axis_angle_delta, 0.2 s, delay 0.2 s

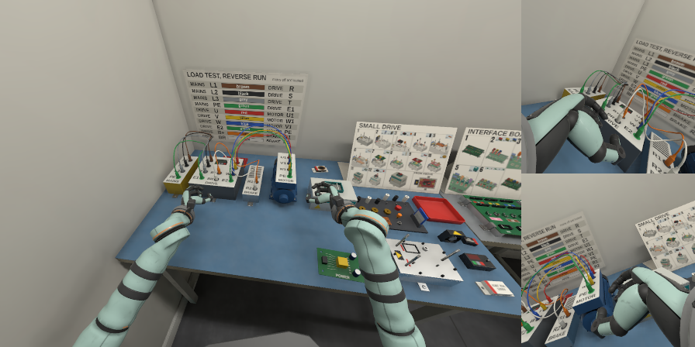R 496 -218 189, 61 69 -40, 75 -66 0, 18, tips 14 18 90, 14 61 92, 6 36 62. L 574 121 145, 63 -71 -33, -75 -66 -1, 18, tips 14 -18 91, 14 -61 91, 5 -37 63. Base. Head -7 36. Camera 132 -11 603, 75 -10 -66, -12 -99 1

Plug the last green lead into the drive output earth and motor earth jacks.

done
